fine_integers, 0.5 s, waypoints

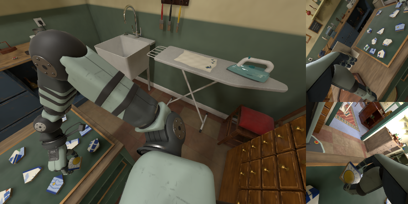R 412 -58 76, 0 0 -100, -39 92 0, 28, tips 13 12 104, 13 67 105, 5 38 52, -8 36 47. L 424 376 275, 1 0 -100, -87 50 -1, 81, tips 13 10 103, 18 -89 104, 3 -90 105, -11 -90 102. Base. Head -75 50. Camera 73 -74 567, 17 -62 -77, -96 -26 0
41167,-5816,7608,6293,-30731,16,2792,1270,1200,10446,1258,6713,10511,522,3793,5237,-844,3573,4670,42375,37629,27466,-15697,27135,-78,8060,1261,1032,10331,1774,-8902,10426,337,-8950,10525,-1055,-9013,10209,0,0,0,-13028,8786

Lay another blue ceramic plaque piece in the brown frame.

41230,-5800,7609,6264,-30836,9,1260,1358,2462,10262,1356,5535,10386,524,3745,5269,-841,3530,4703,42318,37632,27539,-15732,27112,-30,8060,1261,1029,10332,1774,-8900,10427,337,-8949,10526,-1055,-9013,10209,385,2084,-88,-12946,8779
